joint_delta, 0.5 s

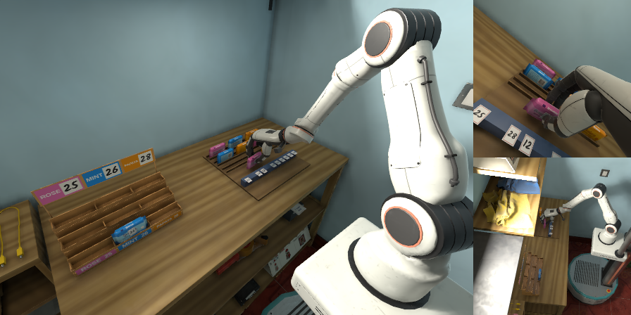R joints 21 33 117 -48 -34 41, 682 -109 889, 25 4 -97, 95 19 25, 19, tips 22 48 176, 34 87 178, 9 88 177, -14 57 87, -30 57 78. Torso joints 578. Base. Camera 56 459 1493, 65 -48 -59, -57 -82 4

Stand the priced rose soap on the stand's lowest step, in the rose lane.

R377435604738504353485t501510497i499496499m500496498r499502494l500502495 B500500500
